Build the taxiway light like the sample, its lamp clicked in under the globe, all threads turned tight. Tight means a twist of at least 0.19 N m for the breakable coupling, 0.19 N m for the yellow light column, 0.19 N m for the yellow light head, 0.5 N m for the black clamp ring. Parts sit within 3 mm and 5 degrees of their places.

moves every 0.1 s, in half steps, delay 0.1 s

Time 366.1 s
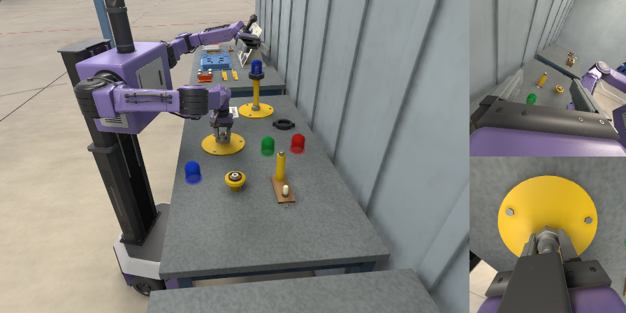C534 R482660521500600500597500475043e466578443 L521568545532520407409478464094e432575636

R500500500500628500500
R500500500500628500500e498466514
R500500500500628500500e498466516
R500500500500628500500
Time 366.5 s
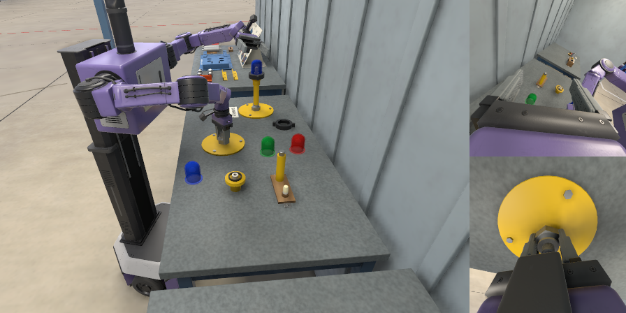C534 R482660521500600500552500415043e466572446 L521568545532520407409478464094e432575636

R501500498500628500500e495464517
R501498498500628500500
R501498498500626500500e493462521
R501498498500626500500e492462525
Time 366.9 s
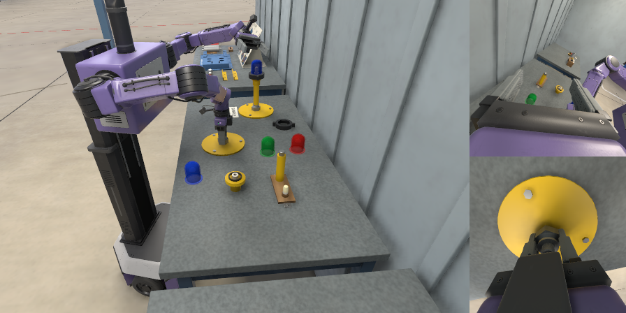C534 R482660521500600500478500402043e465565449 L521568545532520407409478464094e432575636

R501498498500620500500
R501498498500590500500e493474521
R501498498500552500519
hold
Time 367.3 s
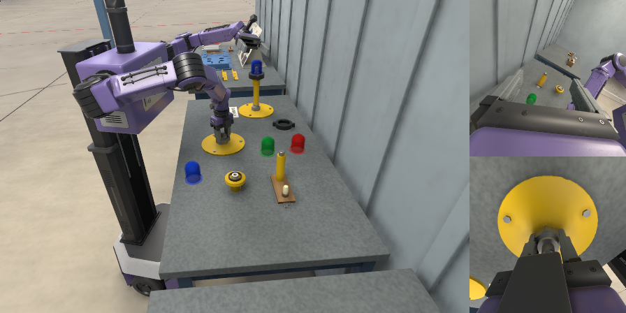C534 R482660521500600500420500440043e464559453 L521568545532520407409478464094e432575636

hold
hold
hold
hold
R500500500500456500500e504514491
